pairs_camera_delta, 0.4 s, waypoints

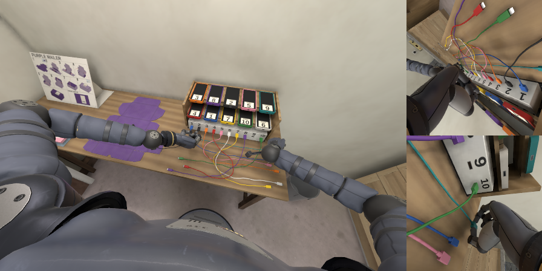R 393 87 727, 58 51 63, 19 -84 51, 5, tips 17 33 106, 19 60 108, 7 45 64, -10 43 58, -22 41 52. L -35 -15 662, 49 -57 65, -67 -73 -14, 0, tips 22 -44 80, 18 -48 125, 6 -44 75, -10 -40 66, -22 -39 60. Base. Head 14 55. Camera 667, 0 -57 -82

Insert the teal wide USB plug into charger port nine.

R: position x=+20 y=-15 z=-23 rotation rx=+2.7 ry=-1.7 rz=-3.8 grip=-4 thumb thumb_x=+0 thumb_y=+1 thumb_z=-1 index index_x=+1 index_y=-4 index_z=-2 middle middle_x=+0 middle_y=+0 middle_z=+0 ring ring_x=+0 ring_y=+0 ring_z=+0 little little_x=+0 little_y=+0 little_z=+0 | L: position x=+0 y=+0 z=+0 thumb thumb_x=+0 thumb_y=+0 thumb_z=+0 index index_x=+0 index_y=+0 index_z=+0 middle middle_x=+0 middle_y=+0 middle_z=+0 ring ring_x=+0 ring_y=+0 ring_z=+0 little little_x=+0 little_y=+0 little_z=+0 | base forward=+0 left=+0 turn_left=+0.0 | head pan=+0.1 tilt=+0.0
